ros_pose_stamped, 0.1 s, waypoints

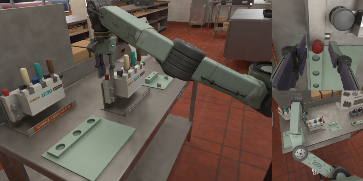R 776 200 171, 0 0 -100, -99 -13 0, 38. Base. Camera 236 731 481, 53 -71 -47, -81 -58 -3
pose: {position: {x: 0.7762, y: 0.2001, z: 0.1706}, orientation: {x: -0.751, y: 0.660, z: 0.001, w: 0.000}}
gripper: {position: 0.0378}
base: {forward: 0.0000, left: 0.0000, turn_left: 0.000}

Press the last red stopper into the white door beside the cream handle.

pose: {position: {x: 0.7752, y: 0.1999, z: 0.1796}, orientation: {x: -0.752, y: 0.659, z: 0.000, w: 0.001}}
base: {forward: -0.0001, left: 0.0000, turn_left: 0.000}
